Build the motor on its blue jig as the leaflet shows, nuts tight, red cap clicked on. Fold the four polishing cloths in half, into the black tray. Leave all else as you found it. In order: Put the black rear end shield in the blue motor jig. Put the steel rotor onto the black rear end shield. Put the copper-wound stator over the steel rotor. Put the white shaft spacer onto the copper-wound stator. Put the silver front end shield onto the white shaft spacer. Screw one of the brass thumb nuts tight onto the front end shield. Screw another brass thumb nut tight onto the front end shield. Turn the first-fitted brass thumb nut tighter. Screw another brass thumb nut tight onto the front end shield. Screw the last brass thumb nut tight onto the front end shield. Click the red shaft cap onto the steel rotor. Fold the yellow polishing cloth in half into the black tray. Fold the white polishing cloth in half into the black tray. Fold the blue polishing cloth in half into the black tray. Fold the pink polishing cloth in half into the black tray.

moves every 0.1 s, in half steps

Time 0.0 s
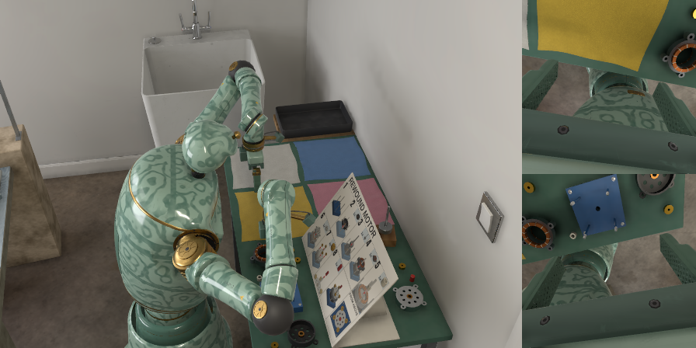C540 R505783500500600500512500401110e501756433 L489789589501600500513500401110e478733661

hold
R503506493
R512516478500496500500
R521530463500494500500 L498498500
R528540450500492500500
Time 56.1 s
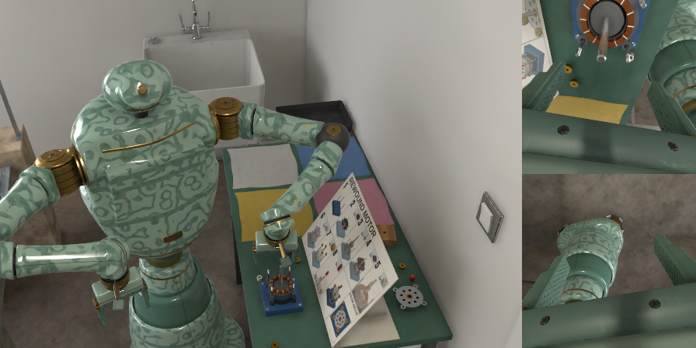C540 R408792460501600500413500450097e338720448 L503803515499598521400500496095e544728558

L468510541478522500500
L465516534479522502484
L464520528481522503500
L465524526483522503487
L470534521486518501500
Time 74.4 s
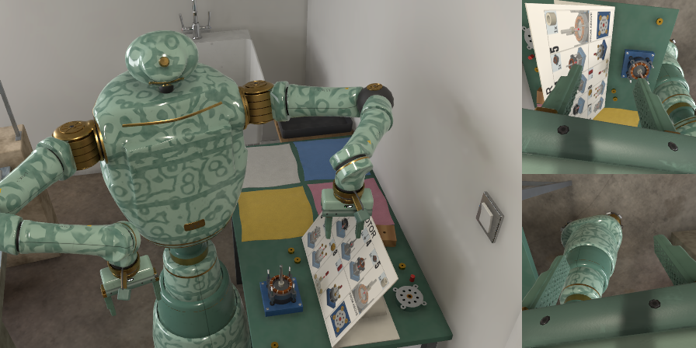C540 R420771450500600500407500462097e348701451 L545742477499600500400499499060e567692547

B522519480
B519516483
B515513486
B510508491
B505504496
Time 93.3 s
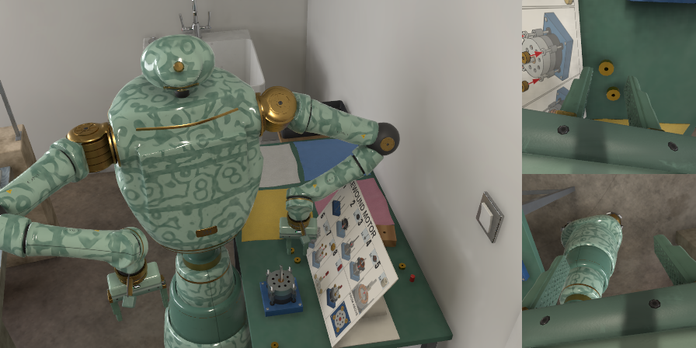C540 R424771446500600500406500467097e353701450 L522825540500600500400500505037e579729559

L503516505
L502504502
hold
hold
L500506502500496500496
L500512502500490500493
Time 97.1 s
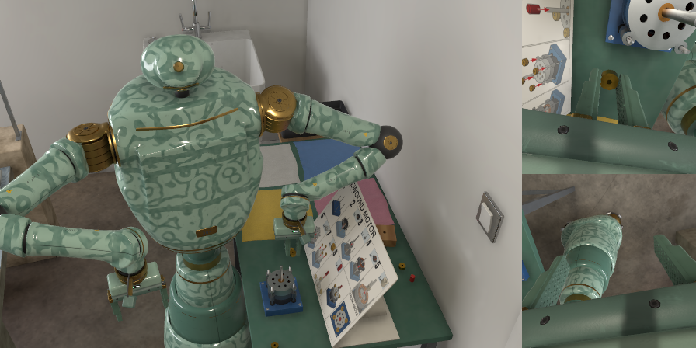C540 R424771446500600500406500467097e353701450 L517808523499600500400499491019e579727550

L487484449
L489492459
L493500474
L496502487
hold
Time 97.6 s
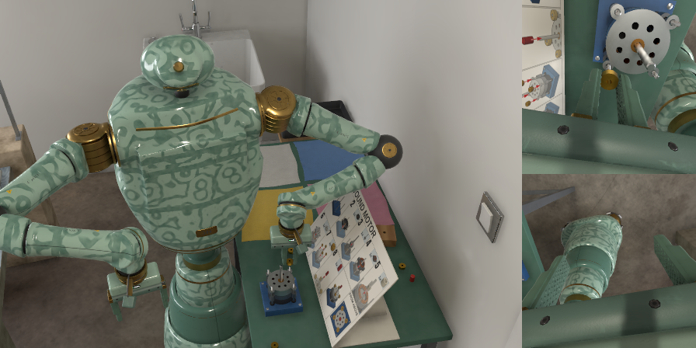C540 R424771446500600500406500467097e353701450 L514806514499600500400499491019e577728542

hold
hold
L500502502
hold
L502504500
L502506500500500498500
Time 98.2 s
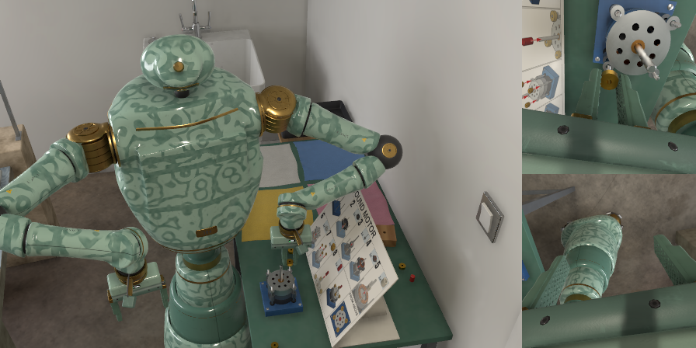C540 R424771446500600500406500467097e353701450 L515807514499600500400499491019e577728542

L502506500
L500506502
L500506502
L500506500
L500504500
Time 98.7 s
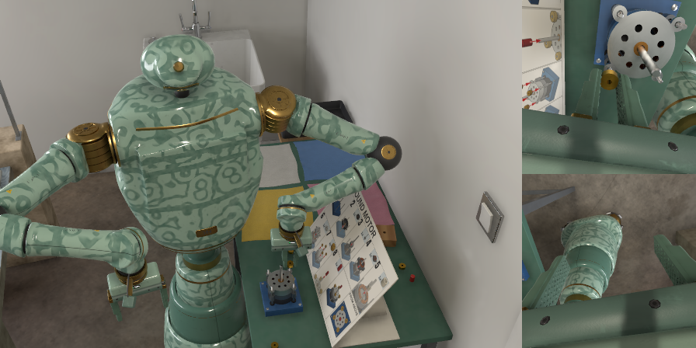C540 R424771446500600500406500467097e353701450 L515809514500600500400500491019e577729542

L500504500
L500506500e499498494
L500506500
L502506500
L502506500
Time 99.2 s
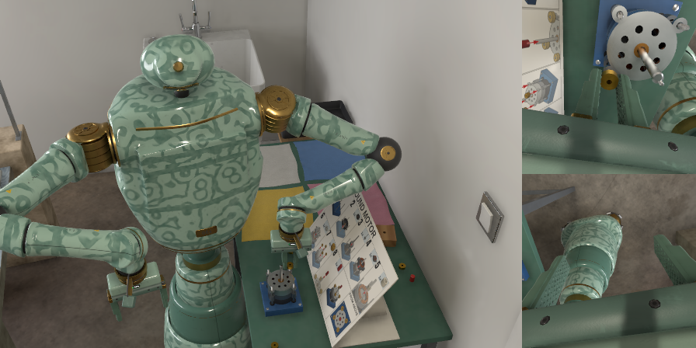C540 R424771446500600500406500467097e353700450 L515810514500600500400500491019e576729541

L502508500
L502508500
L502506500
L502506500
L502506500
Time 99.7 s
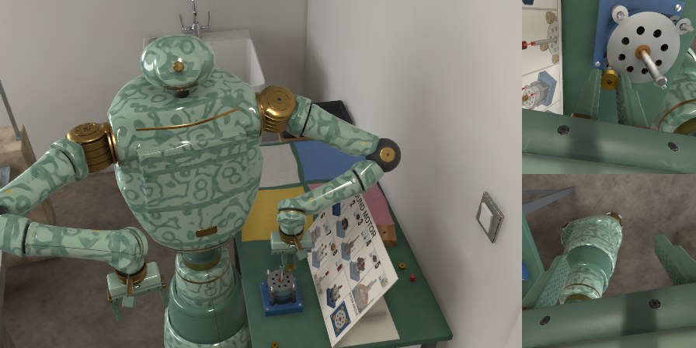C540 R424771446500600500406500467097e353701450 L515812514500600500400500491019e576730541

L502506500
L500500500
L502500500
hold
hold
hold
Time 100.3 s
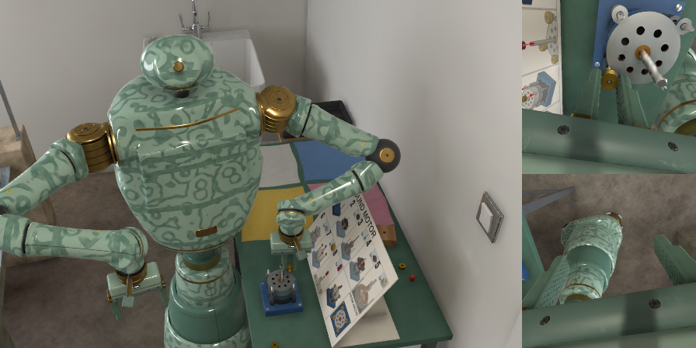C540 R424771446500600500406500467097e353701450 L515813514500600500400500491019e576730541

hold
hold
hold
hold
hold
L502502500
hold
hold
hold
L502502500500498500506
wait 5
L502502500500506498500
L502502500498518498500
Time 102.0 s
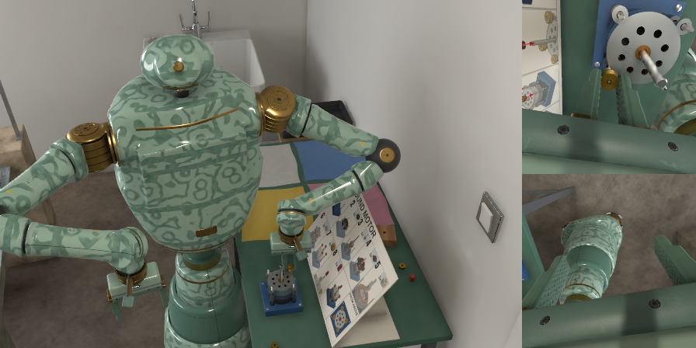C540 R424771446500600500406500467097e353701450 L515813514500600500400500492019e576730541

L502502500498528500500
L502500500500532500500
L502500500500532500500
L500502498500532500500
L500502498500532500500
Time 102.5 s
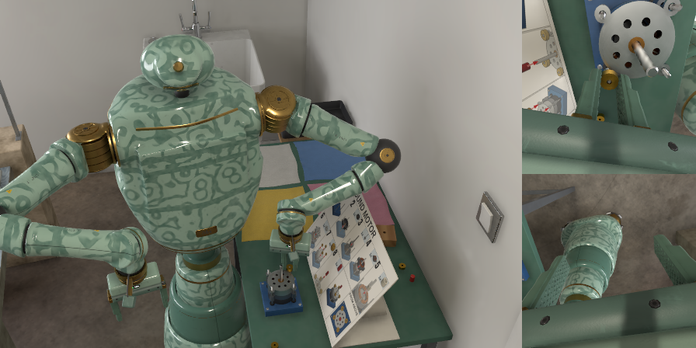C540 R424771446500600500406500467097e353700450 L515813514500600500402500520019e576730540

L500502498500532500500
L502502500500532500500
L502502500498530500500
L502502500498532500500
L502502500500532500500
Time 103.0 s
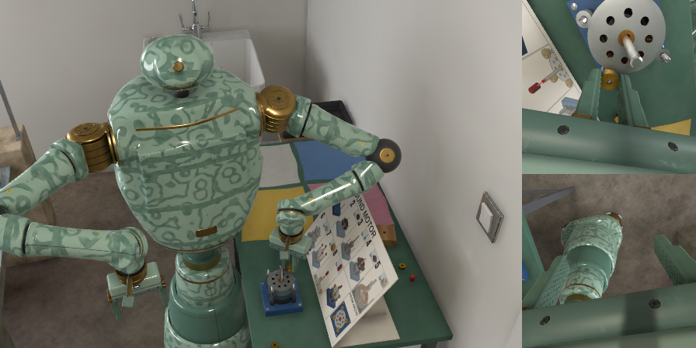C540 R424771446500600500406500467097e353701450 L515813514500600500412500547019e576729539

L502502500500532500500
L502502500500532500500
L502502500500532500500
L502502500500532500500
L502502500500532500500
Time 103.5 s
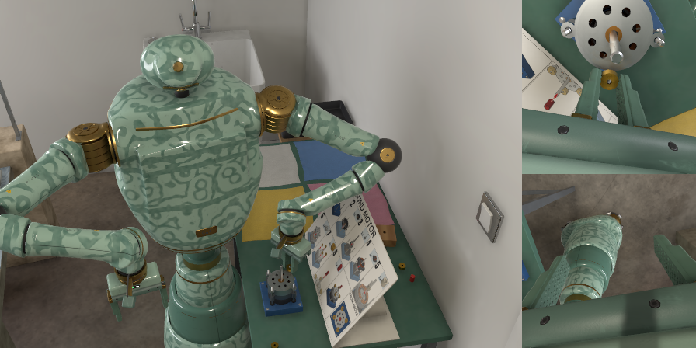C540 R424771446500600500406500467097e353701450 L515813514500600500429500570019e576728538

L502502500498532500500
L502502500498526500500
hold
hold
L502502500500504498500
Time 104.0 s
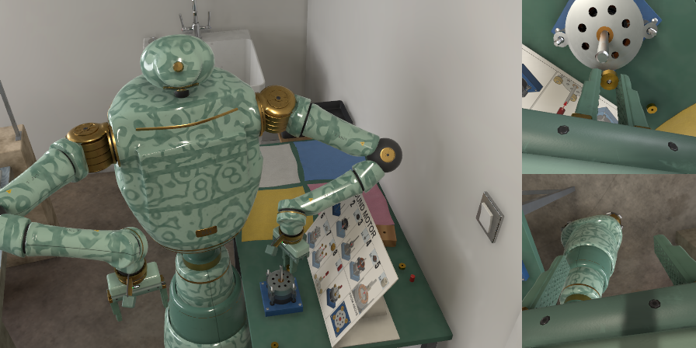C540 R424771446500600500406500467097e353701450 L515813514500600499442500581019e576728538

L502502500500530500500
L502502500500560500500
L502502500498574500500
L502502500498580500500
L502502500498580498500
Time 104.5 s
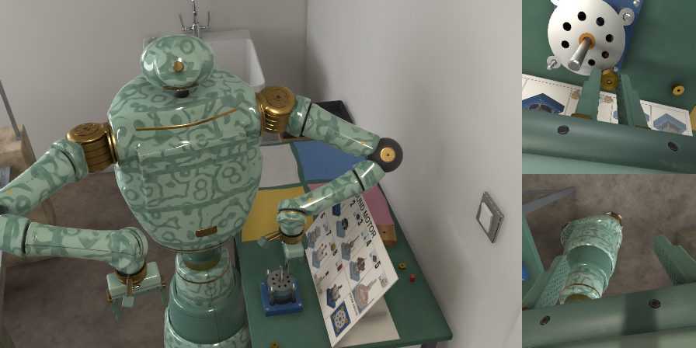C540 R424771446500600500406500467097e353700450 L515813514500600499489501599019e576726536

L502502500500578498500
L500502500500580500500
L500502500498578500500
L500502500498580500500
L502502502500580500500
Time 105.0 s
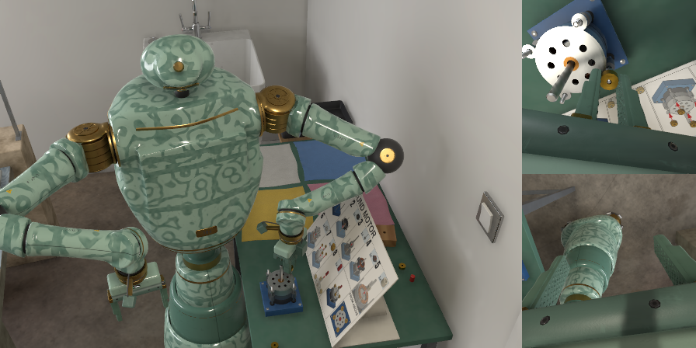C540 R424771446500600500406500467097e353701450 L515813514500600500558500581019e576724532

L502502502500578500500
L502502502500580500500
L502502502498580500500
L502502502498580500500
L502502502500580500500
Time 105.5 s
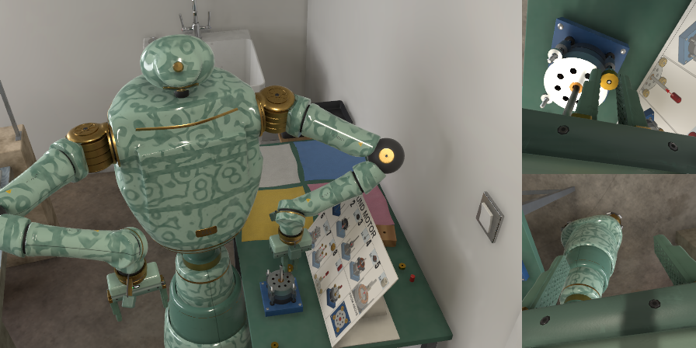C540 R424771446500600500406500467097e353700450 L515813514500600499597500522019e575721528

L502502502500578500500
L502502502500578500500
L502502502500580500500
L501502504500580500500
L501502504500578500500
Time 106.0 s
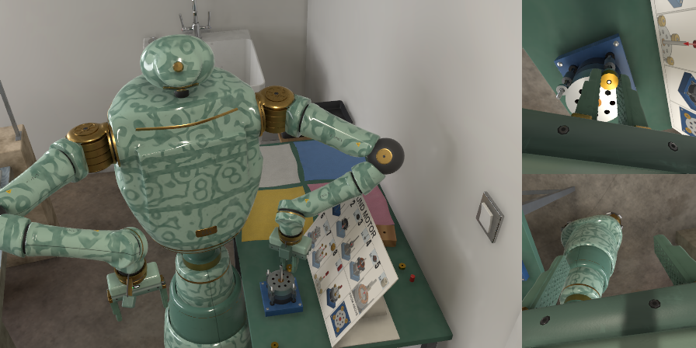C540 R424771446500600500406500467097e353700450 L514813514500600499588500452019e573717523

L500502502500580500500
L500502502500580500500
L500502502500580500500
L502502502500576500500
L502502502500550500500
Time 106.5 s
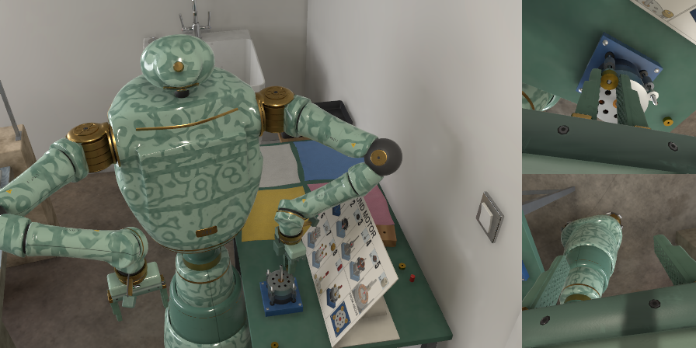C540 R424771446500600500406500467097e353700450 L514813514500600500534500406019e569711515

L502502502500520500500
hold
hold
L500500500500500500512
hold
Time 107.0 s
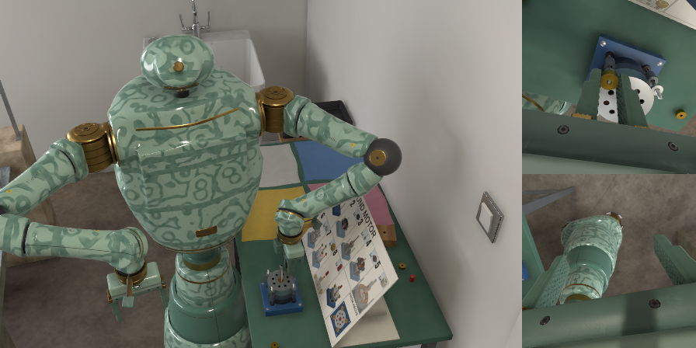C540 R424771446500600500406500467097e353701450 L514813514500600500526500403019e569711515

hold
hold
hold
L500498502500478500500
L500498502500430500500
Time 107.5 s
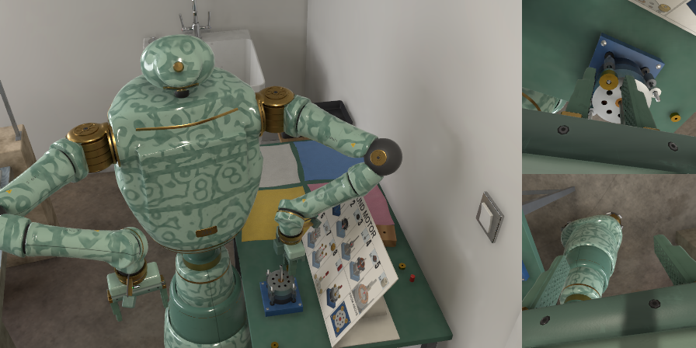C540 R424771446500600500406500467097e353700450 L514813514500600500539500408031e570711515

L500500502500394500500
L502500502500382500500
L500500502500380498500
L500500502502380498500
L500500500500378500500
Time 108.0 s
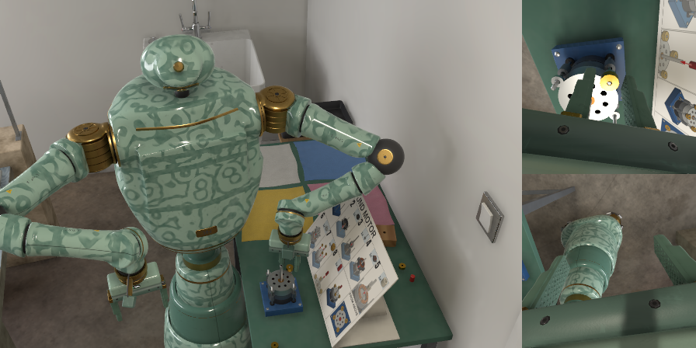C540 R424771446500600500406500467097e353701450 L514813514500600500600500492031e574719525

L500500500500378500500
L500500500500380500500
L500500500500380498500
L500498500500380498500
L500498500500380500500
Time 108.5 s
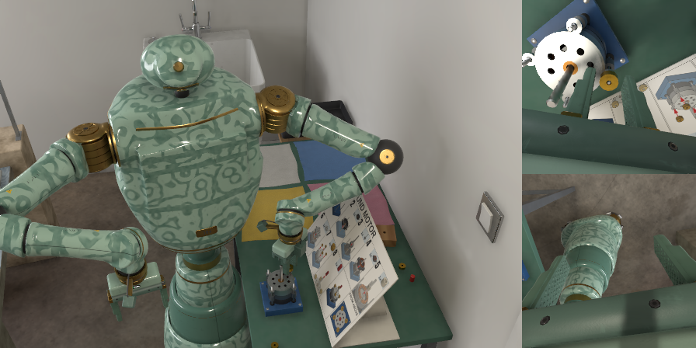C540 R424771446500600500406500467097e353701450 L514813514501600499550500587031e575725533

L500500500500380500500
L500500500502380500500
L500500500500402500500
L500500500500450500500
L500500500500486500500
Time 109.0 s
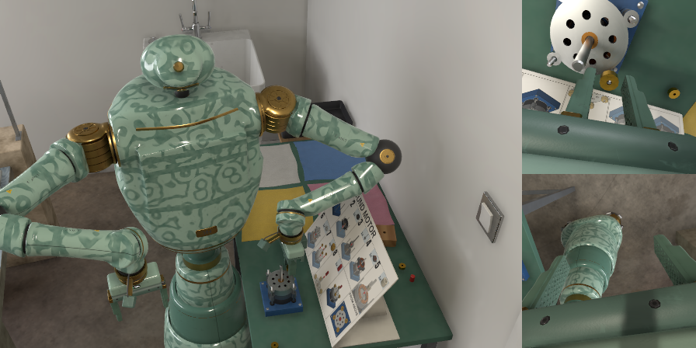C540 R424771446500600500406500467097e353701450 L515813514501600500474500596031e576729538

hold
L498500500
hold
hold
hold
L500498500500500500497
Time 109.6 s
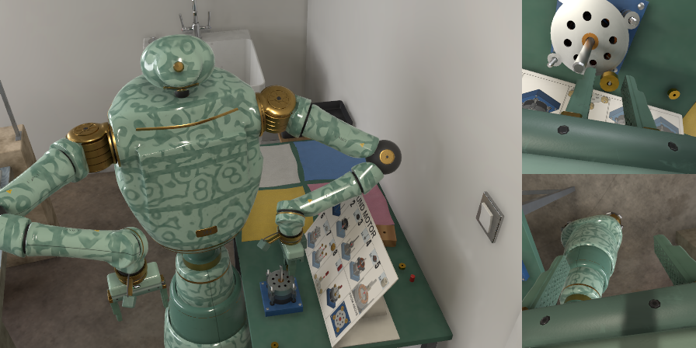C540 R424771446500600500406500467097e353700450 L514813514501600500474500597030e576729537

L500498500500500500497
L500498500500500500497
hold
L500500502500500500497
hold
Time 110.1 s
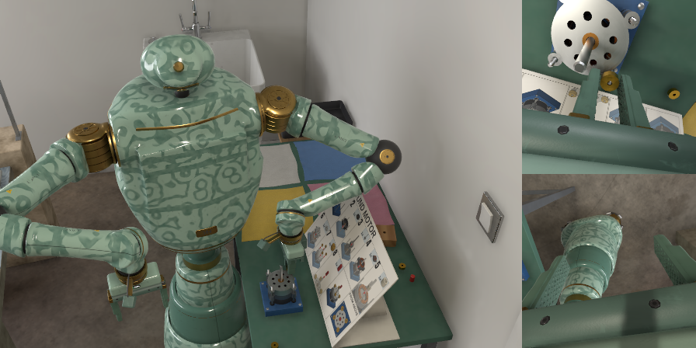C540 R424771446500600500406500467097e353700450 L514813514501600500474500597022e576729537

L500500502500500500497
hold
L500500500500500500497
hold
L500500500500500500497
L500500500500500500497
L500500500500500500497
L500500500500500500497
L500500500500500500497
L500500500500500500497
L500500500500500500497
L500500500500500500497
L500500500500504500497
L500500500500530500497
L500500500500560500497
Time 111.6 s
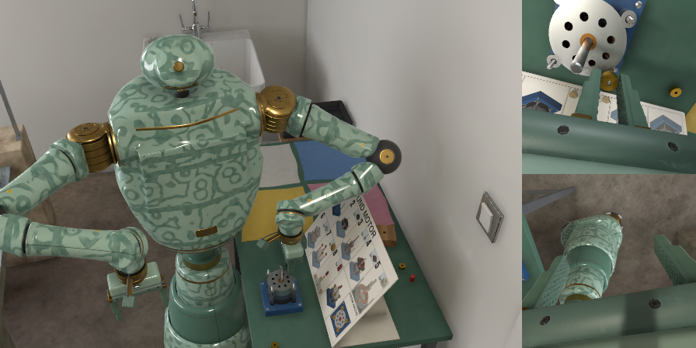C540 R424771446500600500406500467097e353701450 L514813514501600500483500598019e576729537

L502500500498576500497
L502500500498580500497
L502500500500580500500
L500498500500580500500
L500498500498582500500
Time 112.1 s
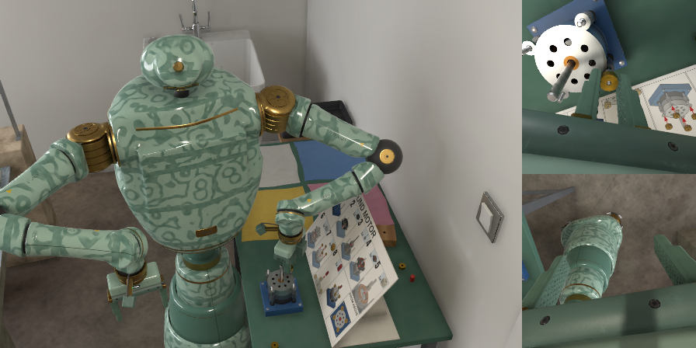C540 R424771446500600500406500467097e353701450 L514813514501600500553500585019e576726535

L500498500498580500500
L500498500500580500500
L500498500500582500500
L500498500498580502500
L500498500498580502500
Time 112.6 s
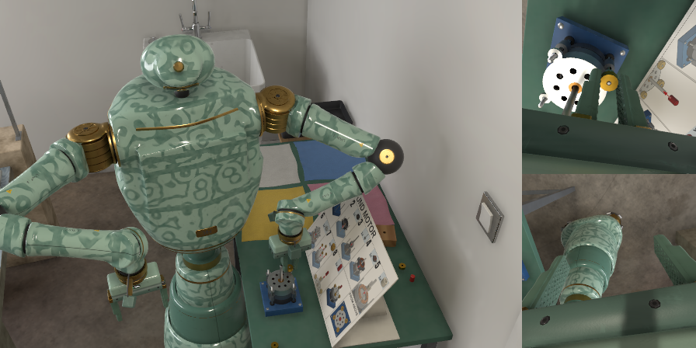C540 R424771446500600500406500467097e353700450 L514813514501600499597500526019e575723531

L500498500500580500500
L500498500500580500500
L500498502500580500500
L500498502498580502500
L500498502498580502500
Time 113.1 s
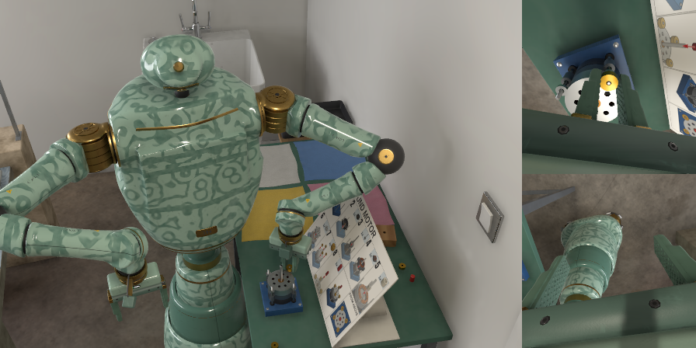C540 R424771446500600500406500467097e353700450 L514813514500600499588500453019e574720527

L500498502500580500500
L500498502500580500500
L500498502500580500500
L500498502500576500500
L500498502500550500500
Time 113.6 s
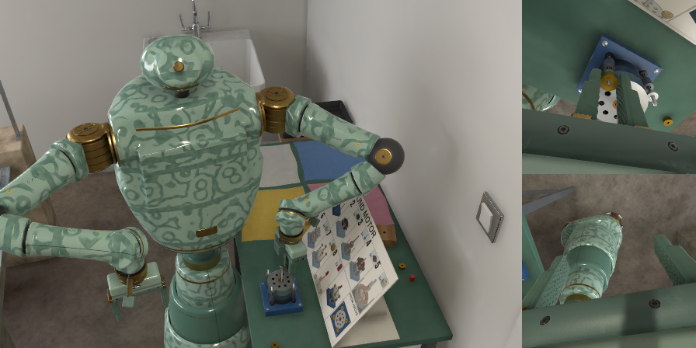C540 R424771446500600500406500467097e353700450 L514813514500600499534499406019e572715521

hold
hold
L500500502500500500511
hold
hold
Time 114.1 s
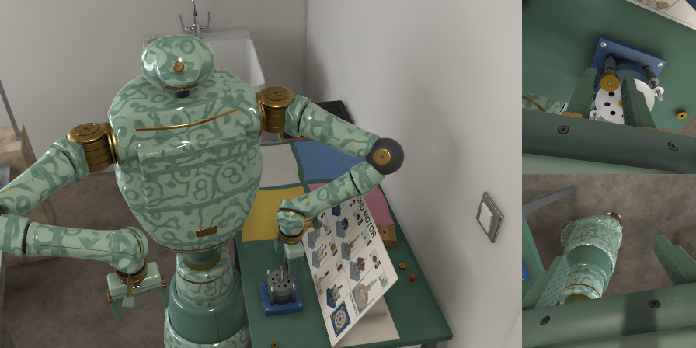C540 R424771446500600500406500467097e353700450 L514813514500600499525500403030e572714520

hold
hold
L500498500500476500500
L500498500500430500500
L500500500500394500500
L500500500500382498500
